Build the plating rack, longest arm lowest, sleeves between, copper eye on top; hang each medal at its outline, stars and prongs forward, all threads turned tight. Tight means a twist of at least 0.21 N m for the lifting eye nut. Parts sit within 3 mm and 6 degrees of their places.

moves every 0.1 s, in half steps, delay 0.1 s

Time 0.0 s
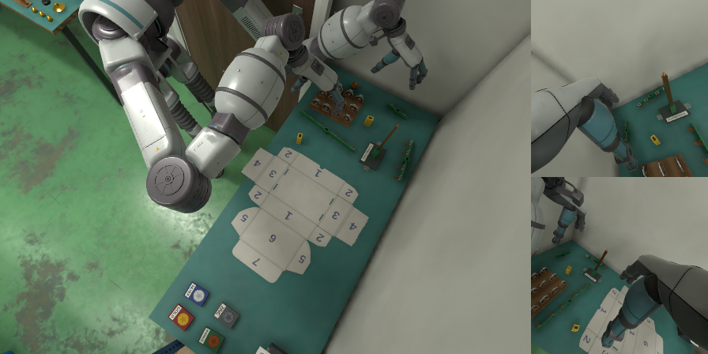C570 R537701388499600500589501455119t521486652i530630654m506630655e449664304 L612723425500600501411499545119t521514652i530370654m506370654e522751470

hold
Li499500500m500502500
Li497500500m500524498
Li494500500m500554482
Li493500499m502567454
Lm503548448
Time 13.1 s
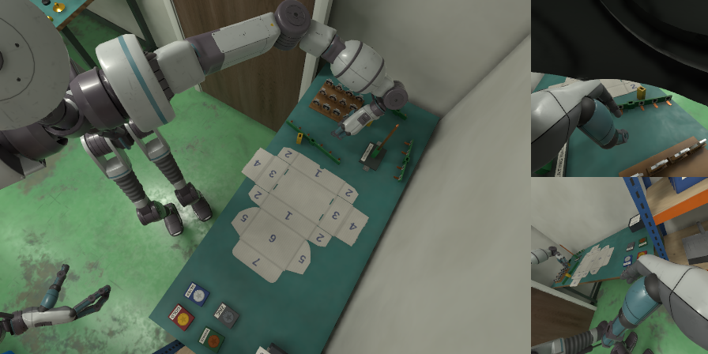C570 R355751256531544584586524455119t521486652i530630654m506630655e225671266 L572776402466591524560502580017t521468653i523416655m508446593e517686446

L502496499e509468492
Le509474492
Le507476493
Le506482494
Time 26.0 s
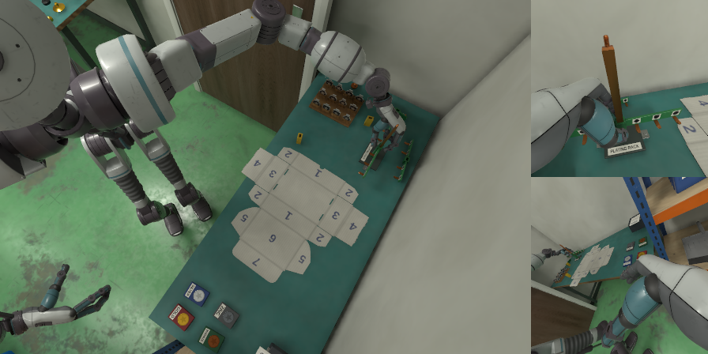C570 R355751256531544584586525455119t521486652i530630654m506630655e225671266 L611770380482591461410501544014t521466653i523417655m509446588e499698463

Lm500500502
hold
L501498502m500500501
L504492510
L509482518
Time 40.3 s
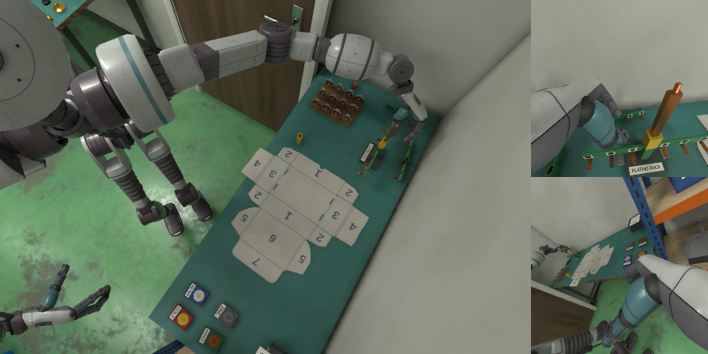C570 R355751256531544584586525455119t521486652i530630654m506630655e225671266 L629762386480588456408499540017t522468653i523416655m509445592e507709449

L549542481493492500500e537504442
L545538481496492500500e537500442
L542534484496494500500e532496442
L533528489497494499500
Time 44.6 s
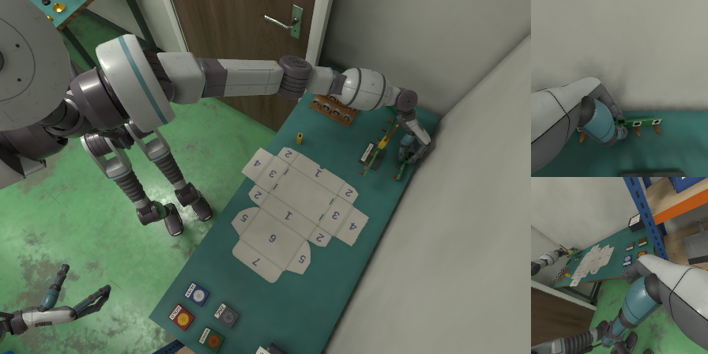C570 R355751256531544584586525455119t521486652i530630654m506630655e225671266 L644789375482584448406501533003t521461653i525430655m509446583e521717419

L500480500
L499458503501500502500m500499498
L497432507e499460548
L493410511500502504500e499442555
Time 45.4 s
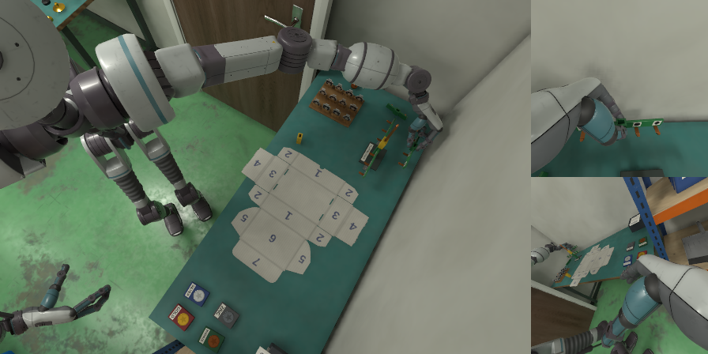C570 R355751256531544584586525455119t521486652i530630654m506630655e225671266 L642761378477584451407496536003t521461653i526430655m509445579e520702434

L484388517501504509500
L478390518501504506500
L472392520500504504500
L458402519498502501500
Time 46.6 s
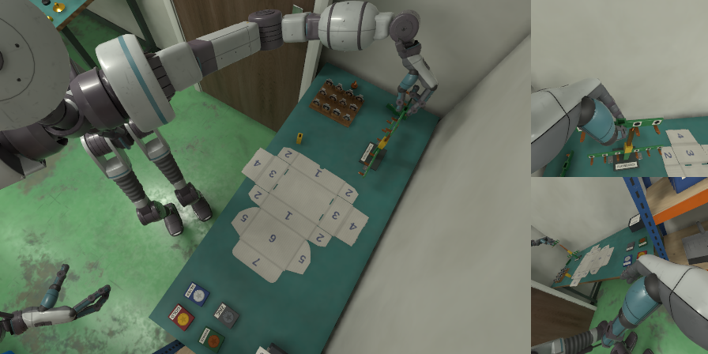C570 R355751256531544584586525455119t521486652i530630654m506630655e225671266 L615718388478584451409501541004t521461653i526430655m509444578e499705460

hold
hold
hold
hold
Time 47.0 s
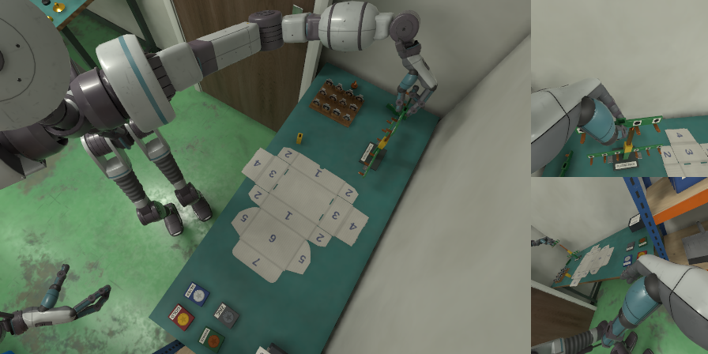C570 R355751256531544584586525455119t521486652i530630654m506630655e225671266 L615718388478584450409500542004t523460653i526429655m509444578e499705459

hold
L496502490
L493504481500502500500
L489504471502502499500
L487506468502504499500
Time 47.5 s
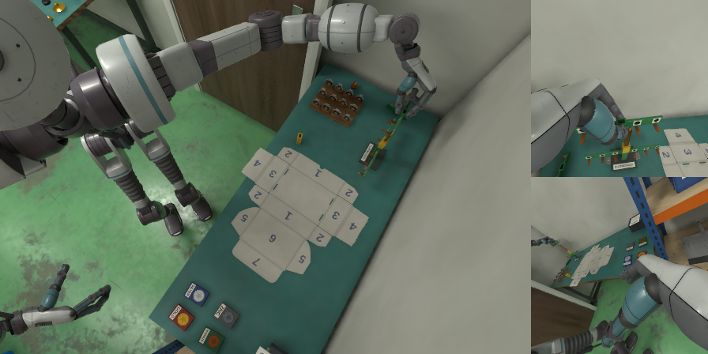C570 R355751256531544584586525455119t521486652i530630654m506630655e225671266 L614719385477584451410500543004t523460653i526429655m509444578e499705459

L488508472
L493512481
L496516490
L498518497
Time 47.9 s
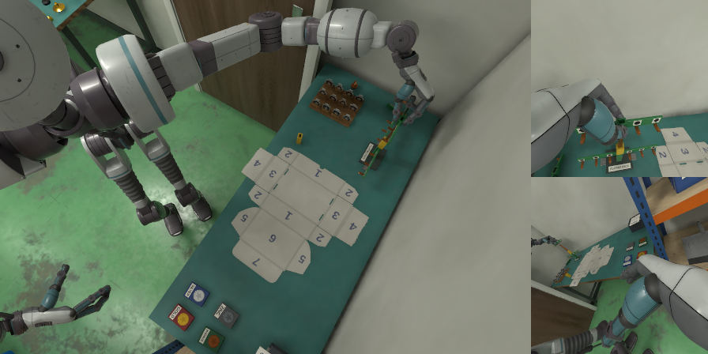C570 R355751256531544584586525455119t521486652i530630654m506630655e225671266 L612721380477584452410500544004t523460653i526429655m509444578e499706459

L500520500499500498500
L500520500e495502503
L500518500
L500512500
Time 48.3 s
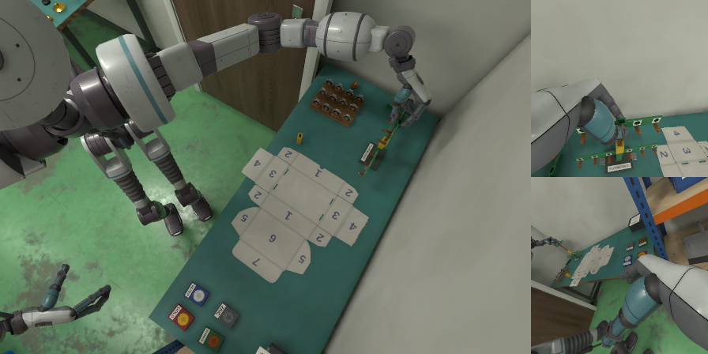C570 R355751256531544584586525455119t521486652i530630654m506630655e225671266 L612725380477584451410501544004t523460653i526429655m509444578e498707459

L500508500
hold
hold
hold
L500514500
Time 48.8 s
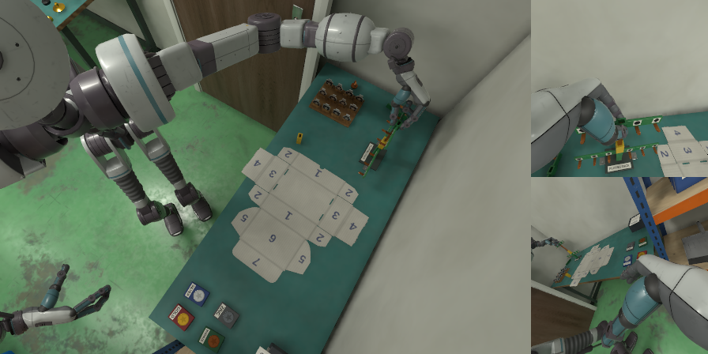C570 R355751256531544584586525455119t521486652i530630654m506630655e225671266 L612727380477584451410501544003t523460653i526429655m509444578e498707459

L500534500
L500562500
L500580500
L498586501e489526497
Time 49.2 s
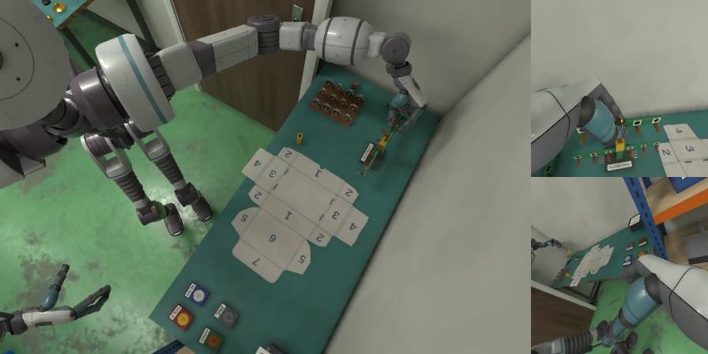C570 R355751256531544584586525455119t521486652i530630654m506630655e225671266 L612733380477584451410501544003t523460653i526429655m509444578e497710459

L500576500500500500500e492518498
L498554501
L500532500t503487496i501513495
L499514498t501495499i500505499
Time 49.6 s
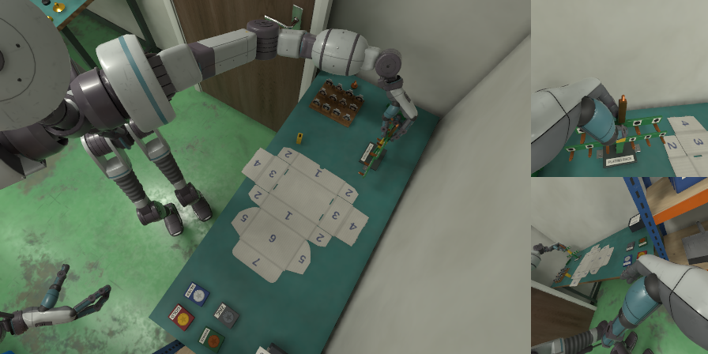C570 R355751256531544584586525455119t521486652i530630654m506630655e225671266 L612749380477584452410501544003t523460653i526429656m509444578e495714458

Lt500501500i500499500
hold
L500502500t500501500
Lt500501500i500499500
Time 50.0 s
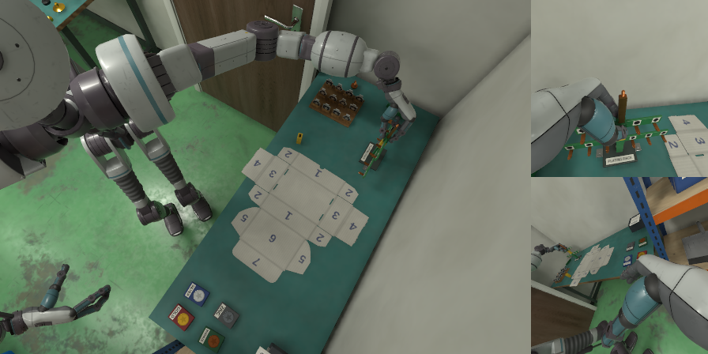C570 R355751256531544584586525455119t521486652i530630654m506630655e225671266 L612751380477584451410501544006t522462653i525427656m509444578e495715458

Lt500503500i500497500
Lt500507500i499491499m500501504
Lt499507500i498490499m500502509
Lt499504500i498493499m500502509
Lt499500500i499498500m500501509
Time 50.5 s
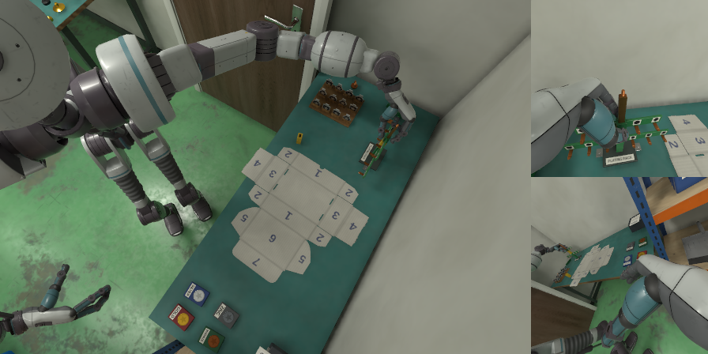C570 R355751256531544584586525455119t521486652i530630654m506630655e225671266 L612751380477584452410501544015t522468653i524420655m509445582e495715458

Lt500498500m500500503
Lt500497500m500500503
Lt500498500m500499503
hold
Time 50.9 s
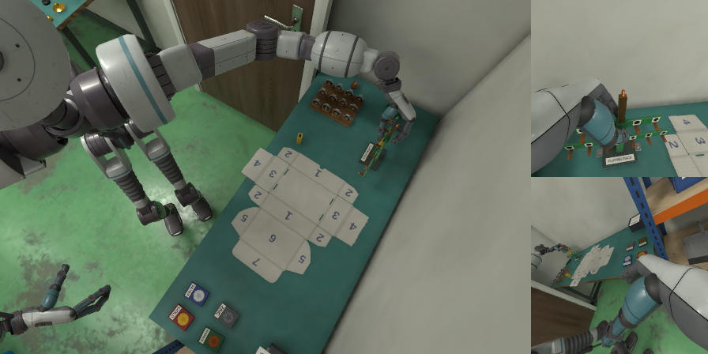C570 R355751256531544584586525455119t521486652i530630654m506630655e225671266 L612751380477584452410501544015t522467653i523417655m509446590e495715458

hold
L504490510
L510480520
L516466533
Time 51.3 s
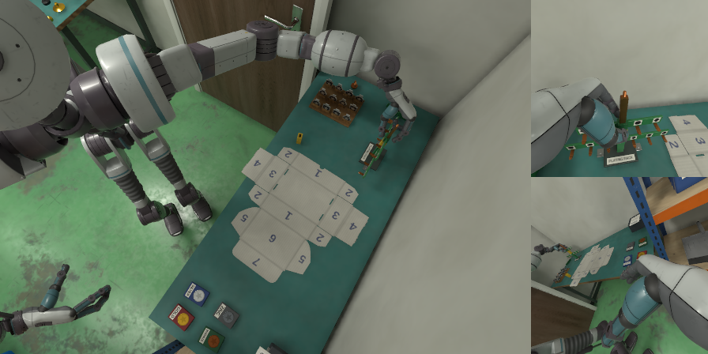C570 R355751256531544584586525455119t521486652i530630654m506630655e225671266 L612749381477584451410501544015t522466653i523417655m509445593e495715458

L519452542t500502500i499498500
L518432541t500503500i499497500
L513416529502498499500
L497414518504494500500
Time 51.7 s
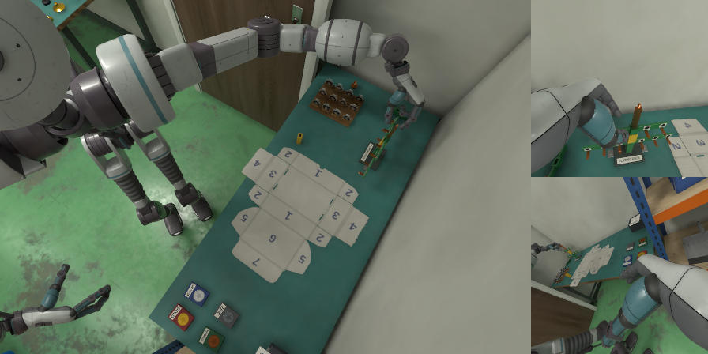C570 R355751256531544584586525455119t521486652i530630654m506630655e225671266 L616738389477584451410501544018t521468653i523415655m509445593e497711458

L477424512504494500500e484476527
L443442514503492501500
L413460523503492501500
L396476529502492499500
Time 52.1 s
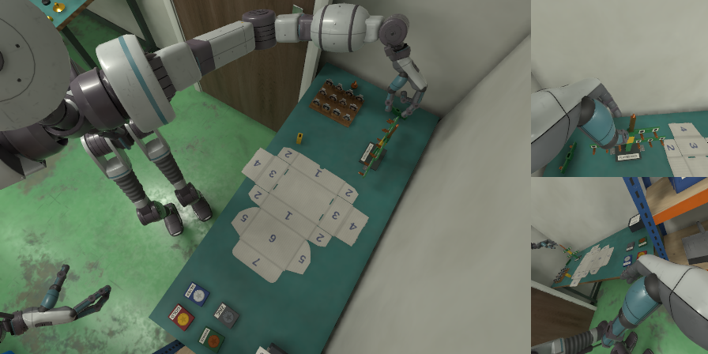C570 R355751256531544584586525455119t521486652i530630654m506630655e225671266 L608723392480586453408500539019t521469653i522415655m509445593e493707463

L391486530502492499500
L390500528503492501500
L389508526503492501500
L391520525503492501500e394526538
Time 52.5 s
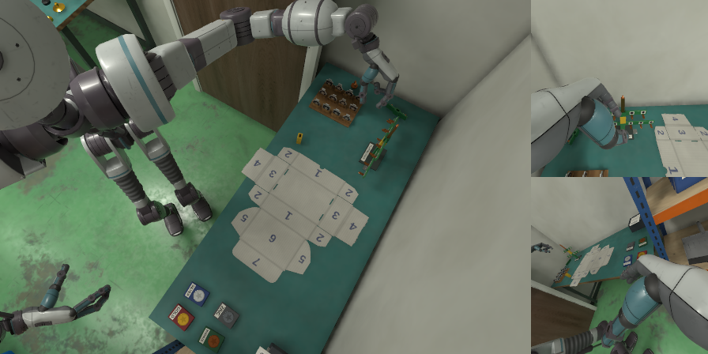C570 R355751256531544584586525455119t521486652i530630654m506630655e225671266 L583722399486587454405501531019t521469653i522415655m509445593e468716476

L394530526501494502500
L398546526501494502500
L406560523503494501500
L416574519503494501500
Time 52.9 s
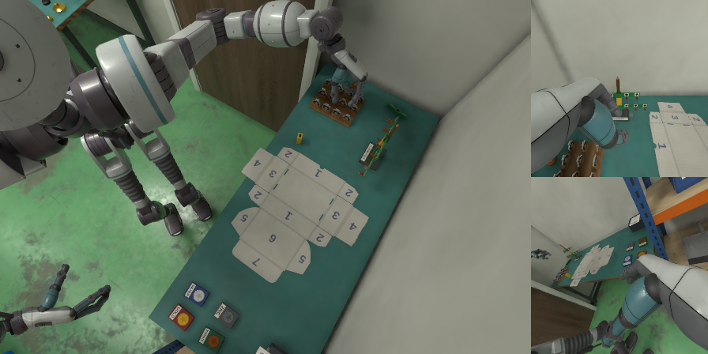C570 R355751256531544584586525455119t521486652i530630654m506630655e225671266 L564729404489588455404501526019t521469653i522415655m509445593e450721480

L425582516503496501500
L436590514503496501500
L444598511
L450602510503498501500
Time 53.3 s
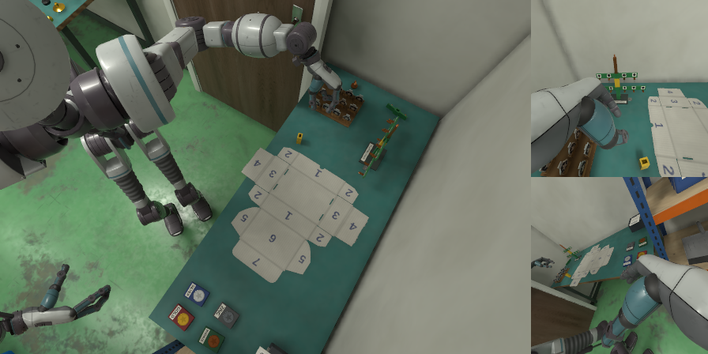C570 R355751256531544584586525455119t521486652i530630654m506630655e225671266 L549746407491589456403501523019t521469653i522415655m509445593e428729480

L451600509503498498500
L455594507503496498500
L459584506
L471562506503498501500
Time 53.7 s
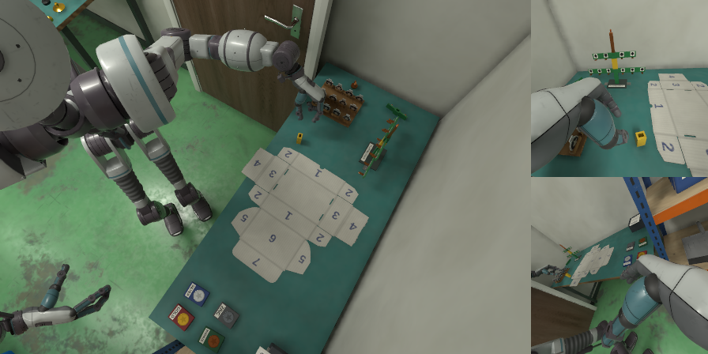C570 R355751256531544584586525455119t521486652i530630654m506630655e225671266 L539767409493590457402502520019t521469653i522415655m509445593e412736474

L483540506
L492518503
hold
hold
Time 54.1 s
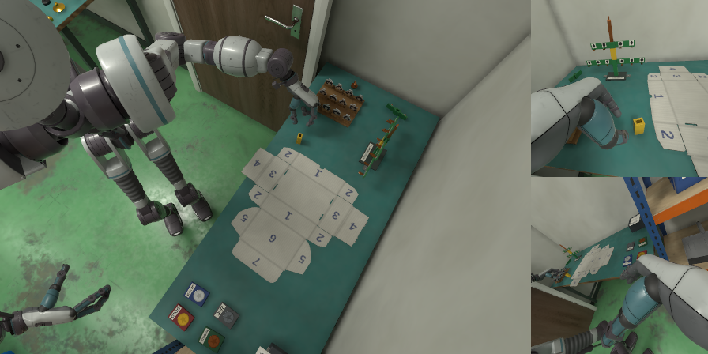C570 R355751256531544584586525455119t521486652i530630654m506630655e225671266 L536774410493591458402501520019t521469653i522415655m509445593e405739472

L500500500
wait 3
L499506491
L497512480
L493520466
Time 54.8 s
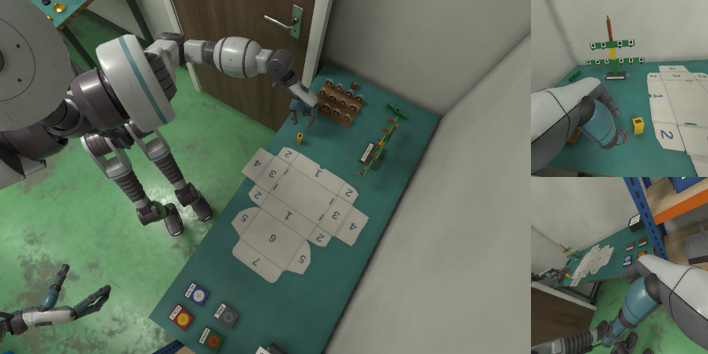C570 R355751256531544584586525455119t521486652i530630654m506630655e225671266 L535776408493591458402501520019t521469653i522415655m509445593e405739471

L492526460
L493530462
L494530471
L496530482
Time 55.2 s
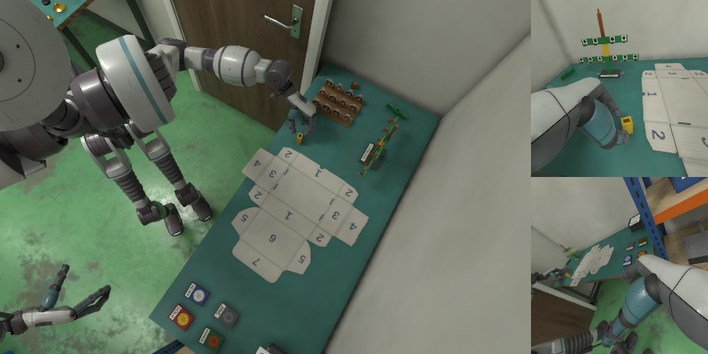C570 R355751256531544584586525455119t521486652i530630654m506630655e225671266 L534781401493591458402501520019t521469653i522415655m509445593e405743468

L498528489
L500524493
L500520496
L499512498
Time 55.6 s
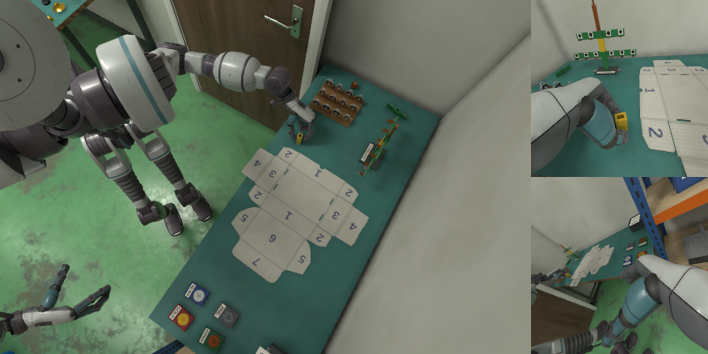C570 R355751256531544584586525455119t521486652i530630654m506630655e225671266 L534786399493591458402501520019t521469653i522415655m509445593e404746466

hold
hold
Lt500497500i500502500
Lt500494500i501506500
Lt500494500
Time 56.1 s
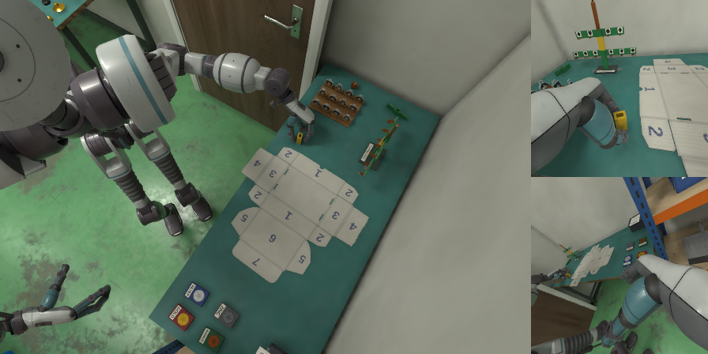C570 R355751256531544584586525455119t521486652i530630654m506630655e225671266 L534787399493591458402501520017t521468653i523416655m509445593e404746465

Lt500495500i501506500
Lt500496500i501506500
Lt500496500
Lt500496500i501506500
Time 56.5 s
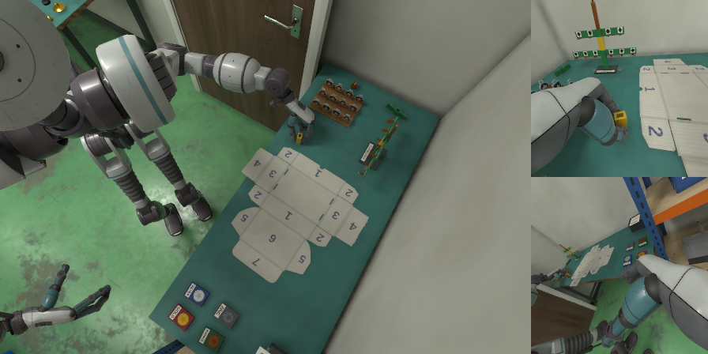C570 R355751256531544584586525455119t521486652i530630654m506630655e225671266 L534787399493591458402501520007t522462653i524423655m509445593e404746465

Lt500499500i500502500
Lt500493498i501508498m500500498
Lt501486495i502513495m500501496
Lt502482494i503517494
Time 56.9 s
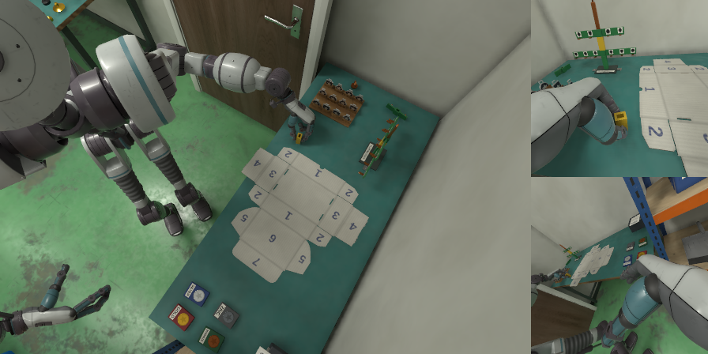C570 R355751256531544584586525455119t521486652i530630654m506630655e225671266 L534787399493591458402501520005t521460653i524425655m509445592e404746465

Lm500500496
Lt502483495i502517494m500500496
Lm500500496
Lm500500496
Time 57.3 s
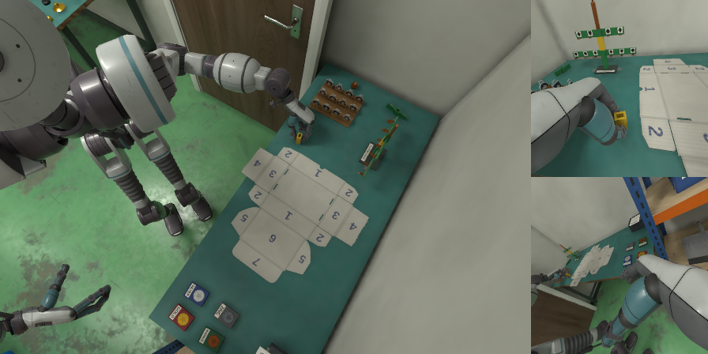C570 R355751256531544584586525455119t521486652i530630654m506630655e225671266 L534787399493591458402501520003t521459653i524426655m509446586e404746465

L500498500
L500488500m500500496
L502472499
L515450498m500500497e522492510
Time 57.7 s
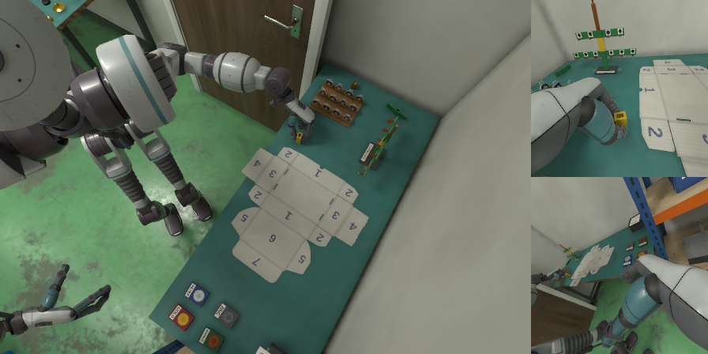C570 R355751256531544584586525455119t521486652i530630654m506630655e225671266 L534786399493591458402501520003t521460653i524426655m509446582e404746466

L530434495500502500500m500499498e546488516
L552426489500504500500e575484522
L569424486500506500500e596480523
L579422484500506500500
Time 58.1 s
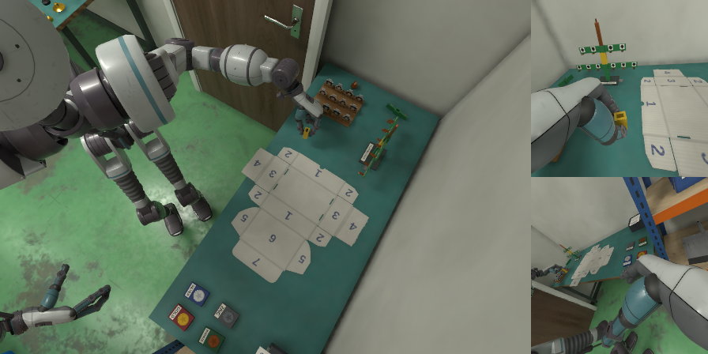C570 R355751256531544584586525455119t521486652i530630654m506630655e225671266 L541772397492591459402501522004t521460653i524426655m509445580e413743469

L578422485
L576422486502504499500
L576422486502506499500
L575422484
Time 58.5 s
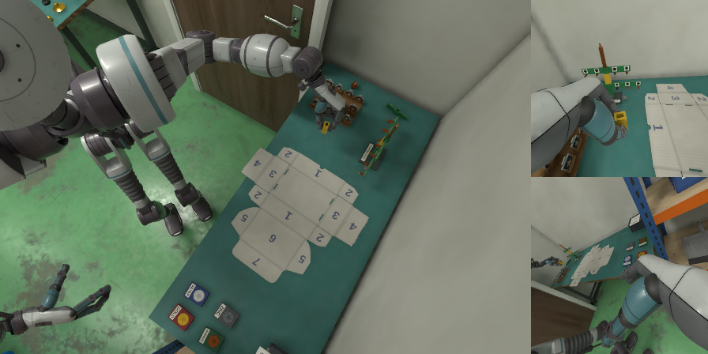C570 R355751256531544584586525455119t521486652i530630654m506630655e225671266 L558755394491591460403501526004t521460653i524426655m509445579e436738473

L576422486501504497500
L576422486501504497500
L576420486501504497500
L575420484499504498500
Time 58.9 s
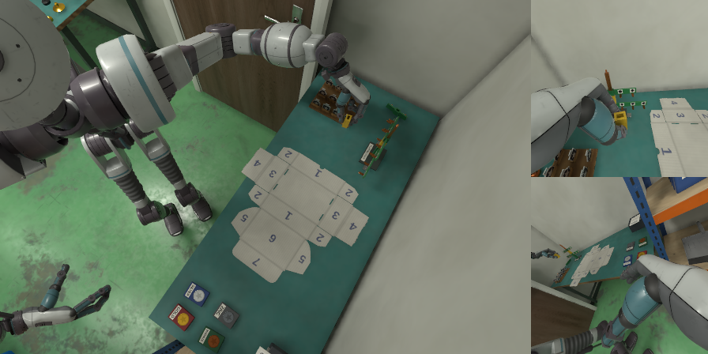C570 R355751256531544584586525455119t521486652i530630654m506630655e225671266 L574739391490591460404502529004t521460653i524426655m509445579e457730473

L575422484501504497500
L576426486501504497500
L581428487499506498500
L587438488499508498500
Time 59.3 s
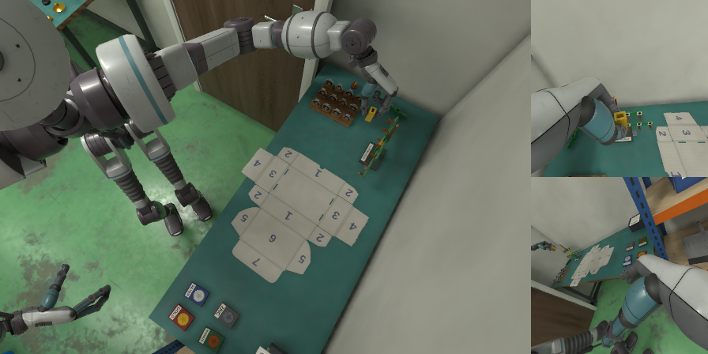C570 R355751256531544584586525455119t521486652i530630654m506630655e225671266 L590722388489591460405503532004t521460653i524426655m509445579e476720469

L589452487500510500500
L583482493500512500500
L573506497500514500500
L555518501500512500500
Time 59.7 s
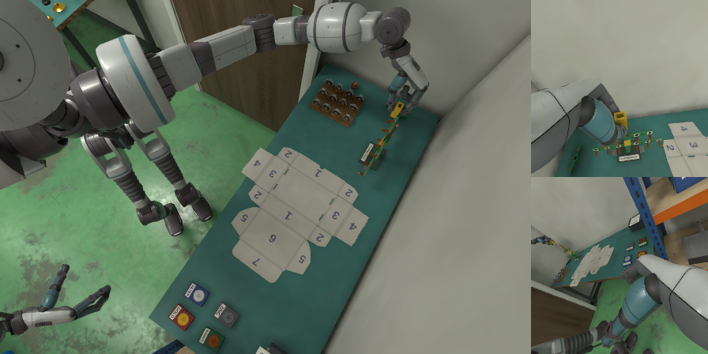C570 R355751256531544584586525455119t521486652i530630654m506630655e225671266 L608715386485591461409502541004t521460653i524426655m509445579e494710462

L534514502500508500500
L515508502
hold
hold
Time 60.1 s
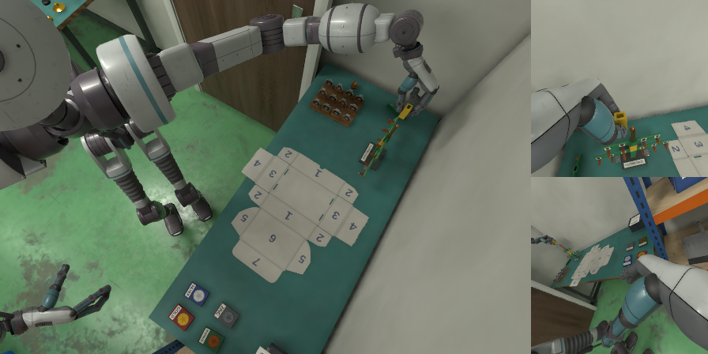C570 R355751256531544584586525455119t521486652i530630654m506630655e225671266 L614717387482591461411502545004t521460653i524426655m509445579e501707457

hold
hold
hold
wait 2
L494502487
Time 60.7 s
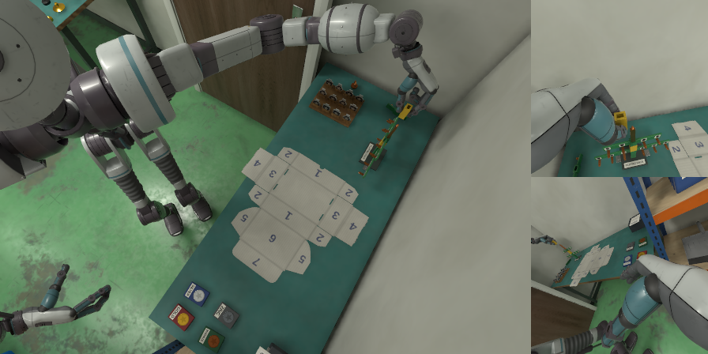C570 R355751256531544584586525455119t521486652i530630654m506630655e225671266 L614717386483591462411502545004t521460653i524426655m509445579e500707457

L490504476499500503500
L487508471e499496503
L488508472
L491514482
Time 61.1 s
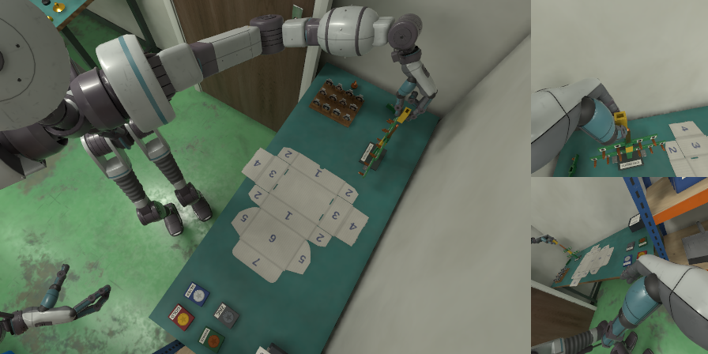C570 R355751256531544584586525455119t521486652i530630654m506630655e225671266 L612718382482590461411501545004t521460653i524426655m509445579e500707457

L497520492
L500524500
L501524502
L500520500
